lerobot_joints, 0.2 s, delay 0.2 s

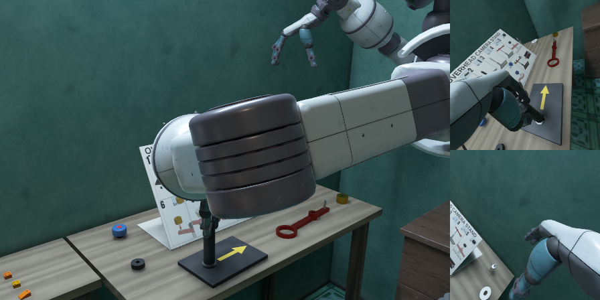R joints 81 72 -25 124 -106 96 -140, 591 -382 468, 0 0 -100, 100 0 0, 119, tips 21 -14 152, 34 130 154, 9 130 155. L joints 112 74 -109 122 97 -39 -29, 544 251 127, 0 0 -100, -37 93 0, 22, tips 22 -37 153, 33 -80 154, 8 -77 154. Torso joints 477. Camera 33 1043 627, 48 -82 -31, -86 -51 1
{"right_j1.pos": 81.0, "right_j2.pos": 72.2, "right_j3.pos": -25.2, "right_j4.pos": 124.3, "right_j5.pos": -105.7, "right_j6.pos": 96.3, "right_j7.pos": -139.5, "right_grip.pos": 100, "right_thumb_x.pos": 21.3, "right_thumb_y.pos": -13.6, "right_thumb_z.pos": 151.9, "right_index_x.pos": 33.8, "right_index_y.pos": 129.7, "right_index_z.pos": 153.6, "right_middle_x.pos": 8.9, "right_middle_y.pos": 130.2, "right_middle_z.pos": 154.5, "left_j1.pos": 111.9, "left_j2.pos": 74.2, "left_j3.pos": -109.2, "left_j4.pos": 122.0, "left_j5.pos": 96.5, "left_j6.pos": -39.0, "left_j7.pos": -29.4, "left_grip.pos": 18, "left_thumb_x.pos": 21.9, "left_thumb_y.pos": -36.5, "left_thumb_z.pos": 152.7, "left_index_x.pos": 33.5, "left_index_y.pos": -80.2, "left_index_z.pos": 154.4, "left_middle_x.pos": 8.5, "left_middle_y.pos": -77.2, "left_middle_z.pos": 154.2, "t1.pos": 476.6}

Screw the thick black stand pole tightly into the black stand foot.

{"right_j1.pos": 81.0, "right_j2.pos": 72.2, "right_j3.pos": -25.2, "right_j4.pos": 124.2, "right_j5.pos": -105.7, "right_j6.pos": 96.3, "right_j7.pos": -139.6, "right_grip.pos": 100, "right_thumb_x.pos": 21.2, "right_thumb_y.pos": -13.5, "right_thumb_z.pos": 151.9, "right_index_x.pos": 33.9, "right_index_y.pos": 129.7, "right_index_z.pos": 153.6, "right_middle_x.pos": 8.3, "right_middle_y.pos": 130.2, "right_middle_z.pos": 154.5, "left_j1.pos": 110.2, "left_j2.pos": 66.0, "left_j3.pos": -105.4, "left_j4.pos": 111.5, "left_j5.pos": 119.0, "left_j6.pos": -59.7, "left_j7.pos": -75.5, "left_grip.pos": 5, "left_thumb_x.pos": 22.2, "left_thumb_y.pos": -49.9, "left_thumb_z.pos": 149.3, "left_index_x.pos": 32.5, "left_index_y.pos": -72.8, "left_index_z.pos": 152.4, "left_middle_x.pos": 8.5, "left_middle_y.pos": -71.9, "left_middle_z.pos": 151.7, "t1.pos": 476.3}
